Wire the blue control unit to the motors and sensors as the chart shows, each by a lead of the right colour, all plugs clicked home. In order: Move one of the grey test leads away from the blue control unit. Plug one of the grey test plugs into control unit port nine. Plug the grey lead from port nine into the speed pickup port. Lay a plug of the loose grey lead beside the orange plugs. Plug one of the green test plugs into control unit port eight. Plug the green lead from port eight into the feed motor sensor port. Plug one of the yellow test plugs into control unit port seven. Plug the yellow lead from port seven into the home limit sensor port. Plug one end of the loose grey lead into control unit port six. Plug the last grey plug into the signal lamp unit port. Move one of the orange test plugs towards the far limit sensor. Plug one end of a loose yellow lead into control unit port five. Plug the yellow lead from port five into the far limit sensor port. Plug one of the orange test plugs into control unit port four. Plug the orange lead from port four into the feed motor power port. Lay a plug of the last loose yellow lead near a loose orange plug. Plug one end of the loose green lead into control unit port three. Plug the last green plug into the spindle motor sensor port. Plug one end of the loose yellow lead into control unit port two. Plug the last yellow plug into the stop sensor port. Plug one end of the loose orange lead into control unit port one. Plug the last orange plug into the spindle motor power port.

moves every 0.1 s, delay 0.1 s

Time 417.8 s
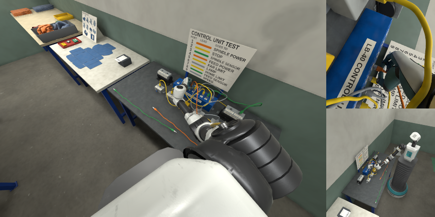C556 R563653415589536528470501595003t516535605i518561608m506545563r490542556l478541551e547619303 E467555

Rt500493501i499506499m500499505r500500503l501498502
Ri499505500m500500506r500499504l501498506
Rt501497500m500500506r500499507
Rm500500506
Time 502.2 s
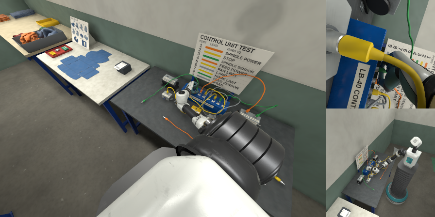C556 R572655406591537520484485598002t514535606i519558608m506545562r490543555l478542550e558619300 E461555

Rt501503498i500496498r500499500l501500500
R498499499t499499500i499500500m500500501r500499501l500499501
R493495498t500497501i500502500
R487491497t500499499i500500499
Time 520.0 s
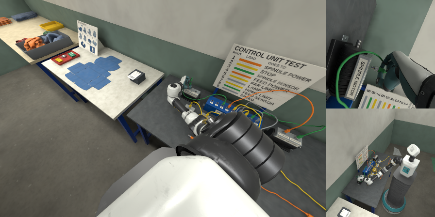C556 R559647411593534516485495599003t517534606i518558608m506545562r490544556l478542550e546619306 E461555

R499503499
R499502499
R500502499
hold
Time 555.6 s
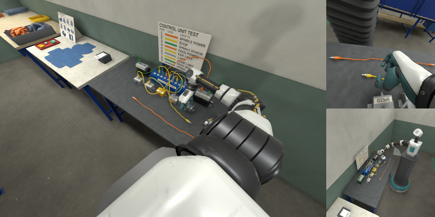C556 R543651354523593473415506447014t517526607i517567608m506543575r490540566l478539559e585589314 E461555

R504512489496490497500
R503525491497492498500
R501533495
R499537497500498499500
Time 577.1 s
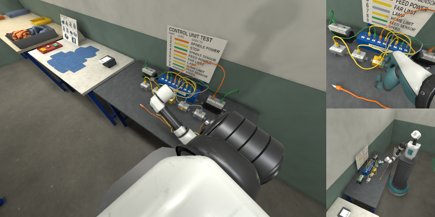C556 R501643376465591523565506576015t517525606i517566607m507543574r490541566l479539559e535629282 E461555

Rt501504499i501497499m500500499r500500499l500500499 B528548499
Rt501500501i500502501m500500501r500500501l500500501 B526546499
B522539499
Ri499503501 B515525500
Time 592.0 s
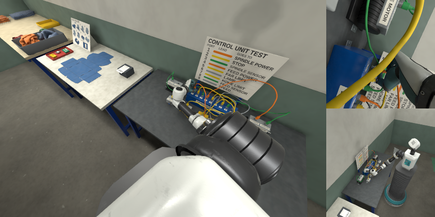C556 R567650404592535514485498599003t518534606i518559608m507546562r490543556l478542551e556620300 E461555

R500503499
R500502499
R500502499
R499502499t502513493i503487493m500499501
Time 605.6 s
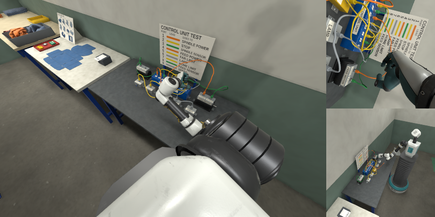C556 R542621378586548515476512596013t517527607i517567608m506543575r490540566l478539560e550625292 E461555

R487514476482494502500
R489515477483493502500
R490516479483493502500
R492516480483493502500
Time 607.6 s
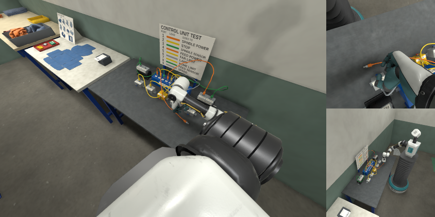C556 R537653351562578492422562502013t517527607i517567608m506543575r490540566l478539560e581606301 E461555

R504503498487490511500
R504501498487491511500
R504500498487491511500
R504498499488491512500
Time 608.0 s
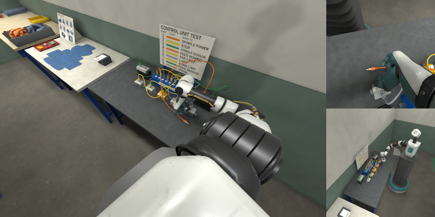C556 R539655350551585484414547479013t517527607i517567608m506543575r490540566l478539560e587595306 E461555

R505496500488491512500
R505494500488492512500
R504492500489492513500
R504490500490492514500
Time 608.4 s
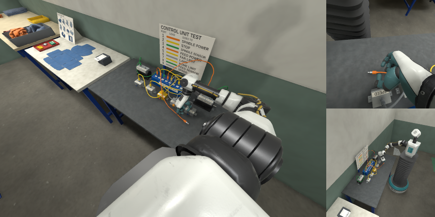C556 R540653350537590475411526462013t517527607i517567608m506543575r490540566l478539560e588589311 E461555

R503493500490493513500
R503498500492494511500
R501510500495496507500
R501520500497498504500
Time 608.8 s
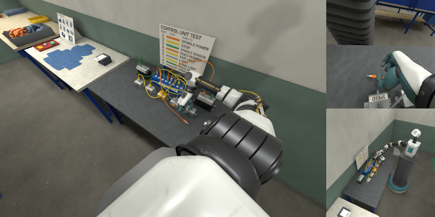C556 R541652350525591468412508453013t517527607i517567608m506543575r490540566l478539560e587588312 E461555

R499523499
R499518499
R499509498
R499502499
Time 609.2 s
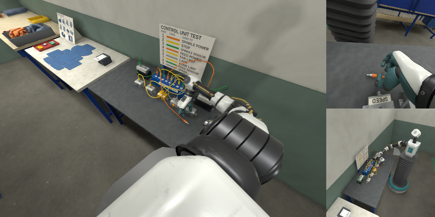C556 R541661349523591467413505452013t517527607i517567608m506543575r490540566l478539560e581597310 E461555

hold
hold
hold
R499492499
R499485499
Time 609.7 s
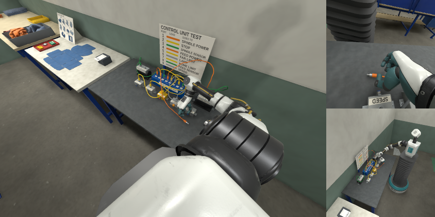C556 R541661349524591467413505452013t517527607i517567608m506543575r490540566l478539560e582597310 E461555

R500479499
R500476499
R499478499499498500500
R498485499499496500500
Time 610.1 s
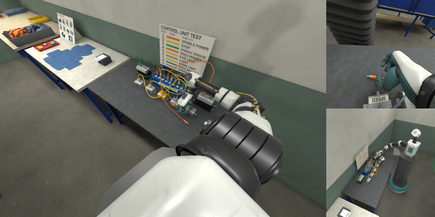C556 R541652349524591467413505451013t517527607i517567608m506543575r490540566l478539560e586590312 E461555

R497499499500495500500
R497514499500494500500
R497528499
R498535499
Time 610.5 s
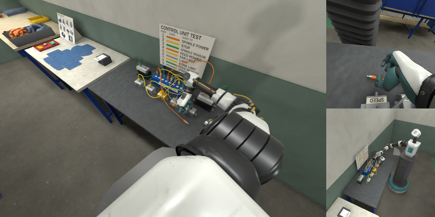C556 R541657349526591469417505445013t517527607i517567608m506543575r490540566l478539560e580598311 E461555

R499537499
R500532499
R499525499
R499517499
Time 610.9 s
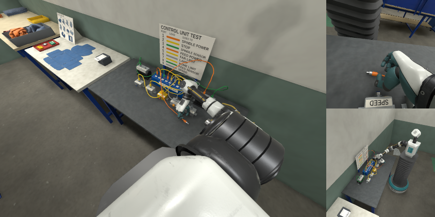C556 R541672349526591468417505445013t517527607i517567608m506543575r490540566l478539560e571607309 E461555

R499508499
hold
hold
hold
hold
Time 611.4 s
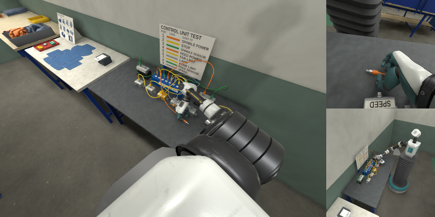C556 R541674349526591469417505445013t517527607i517567608m506543575r490540566l478539560e569609308 E461555

R504502495500497499500t500502499i500498500m500500499r500500499l501500499
R507507491500495499500t501506498i501495498m500500497r500500498l501500498
R506511491500496500500t500503499i500498499m500500499r500500499l501500500
R504511494501497500500t501505498i501496498m500500498r500500498l500500499
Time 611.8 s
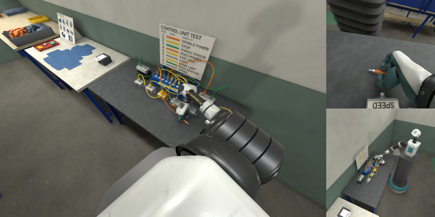C556 R543676347528591470419506441008t518531606i518564607m506543573r490540565l479539559e570609307 E461555

R502511496t500498501i500501501m500500502r500500501l500500501
R500510498t500497501
R499507500i499502502
R499505500
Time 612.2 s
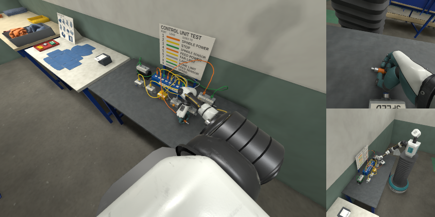C556 R543681346529591471421506440009t518530606i518565607m506543574r490540566l479539559e568611306 E461555

hold
hold
Rt500505500i500496501
hold
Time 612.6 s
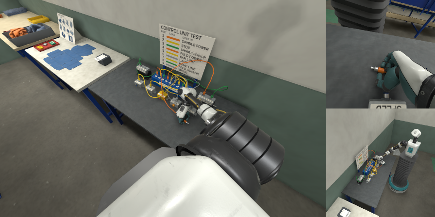C556 R543682347529591471420506440009t518530606i518564607m506543575r490540566l479539560e566612306 E461555

Ri501496500
Rt500499500i501495500
Rt500506496i501492496m500500498r500500499l500500499
Rt502516491i503485491m500500497r500500497l500500497
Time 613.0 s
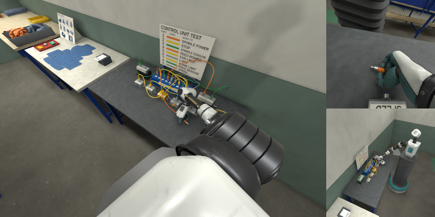C556 R543682347529591471420506440004t518532606i518559607m506543574r490540566l479539559e567612306 E461555

Rt503523486i504481486m500500497
Rt503520489i504483489m500500497r500500497l501500497
Rt502517491i503484492m500500497r500500497l501501498
Rt501512495i502488495m500500497l501501498
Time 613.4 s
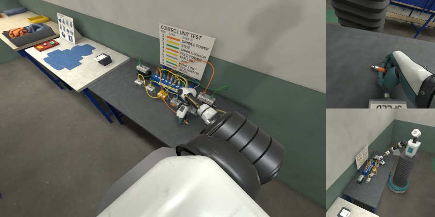C556 R543683346529591471420506440002t518535605i518559606m506543570r490540562l479539556e566612306 E461555

Rt501511495i502489495m500500497r500500497l500500498
Rt502513493i503487493m500500497l500500498
Rt502516491i503485491m500500497r500501497l500500498
R500498499t502518489i504483489m500500497r500501497l500501498
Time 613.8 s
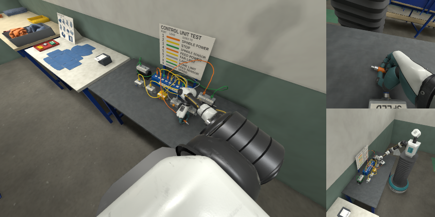C556 R543682346529591471420506440002t518534606i518559607m507543566r490540559l479540553e566612306 E461555

R500496499t502520488i504481488l500501498
R500494500t502516491i503484491m500501498r500501498
R499492500t501512494i502488494m500501498l500501498
R499491499t501509495i502490495
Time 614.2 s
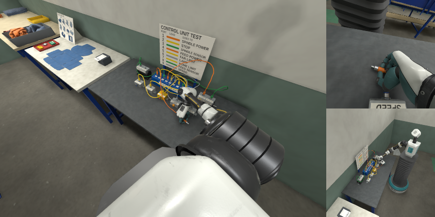C556 R543681346529591471420506440002t518535606i518559607m507544563r490542556l478541551e568611306 E461555

R499490499m500501499r499501499
R500491499t501510495r499502499
R499492499499500500500
hold
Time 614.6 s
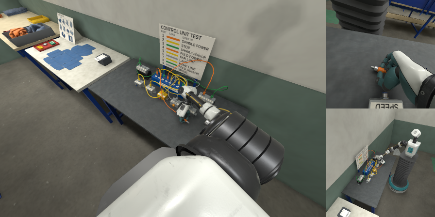C556 R543678346529591471420506440003t518534606i519559607m507545562r490543555l478542550e570610306 E461555

R499497500
hold
hold
R498487501
R495476503
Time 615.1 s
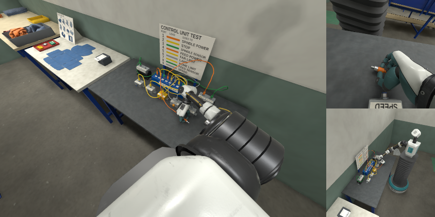C556 R543678346529591470420506440003t518534606i519559607m507545562r490543555l478542550e570610306 E461555

R493465506
R492460507
R490457508
R488457508501501501500r500500501l500500501
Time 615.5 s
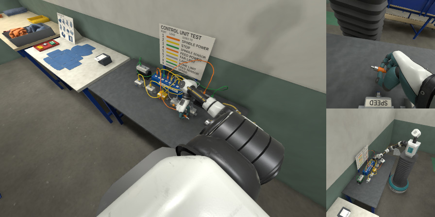C556 R541665349529591471421506439003t518534606i519559607m507545562r490543555l478542550e574604309 E461555

R481462509504501503500t501512494i502488493
R474468510507501505500t502515492i503485491
R464475511510502508500t502517491i503483490
R458480512513502510500t502519489i504482488
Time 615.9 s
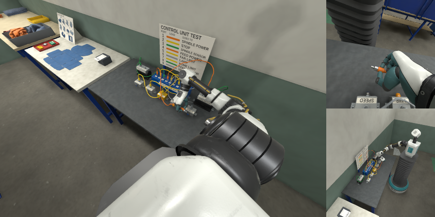C556 R533649353525594476420506440003t518534605i518559607m507545562r490543556l478542551e578597314 E461555

R454483512515502510500
R454484512515502511500
R455485512515502511500t502517491i503484490r500500499
R454484513515502511500t503519489i504482488
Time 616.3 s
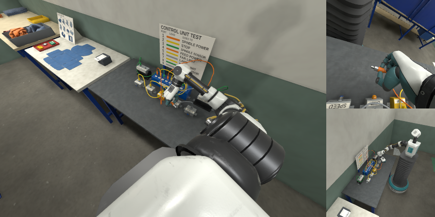C556 R512642360509600498417506445003t518534605i519558607m507545562r490543556l478542551e573601315 E461555

R453485513515503511500
R453485513515503511500t502515493i502486492m500500499l500500499
R454485512516502511500t501511495i502489494
R455485512516502510500
